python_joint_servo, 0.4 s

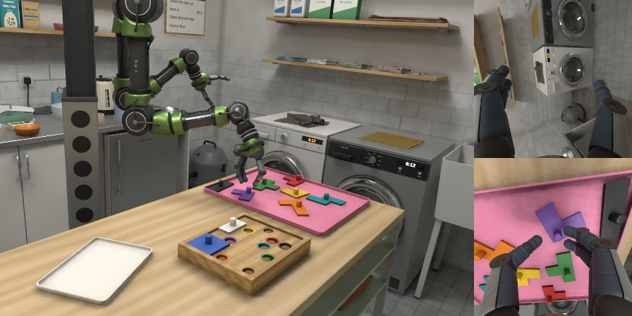R joints 21 -7 111 -25 -72 -140, 425 -404 66, -1 0 -100, -50 87 0, 33, tips 0 -26 146, 12 25 147, -12 24 147. L joints 4 -8 138 -2 -106 5, 519 272 273, 88 16 -44, -44 -8 -90, 126, tips 0 75 145, 12 -74 147, -12 -74 147. Torso joints 740. Base. Camera -104 -1622 548, 35 89 -29, 94 -34 7
right.servo_j([0.373, -0.124, 1.935, -0.441, -1.264, -2.449])
right.gripper.move(0.033)
right.move_thumb(0.000, -0.026, 0.146)
right.move_index(0.012, 0.025, 0.147)
right.move_middle(-0.012, 0.024, 0.147)
left.servo_j([0.078, -0.141, 2.408, -0.041, -1.853, 0.081])
left.gripper.move(0.126)
left.move_thumb(0.000, 0.075, 0.145)
left.move_index(0.012, -0.074, 0.147)
left.move_middle(-0.012, -0.074, 0.147)
torso.move(0.740)
base.move(0.000, 0.000, 0.000)

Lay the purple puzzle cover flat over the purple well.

right.servo_j([0.342, -0.123, 1.904, -0.450, -1.240, -2.419])
right.move_index(0.012, 0.026, 0.147)
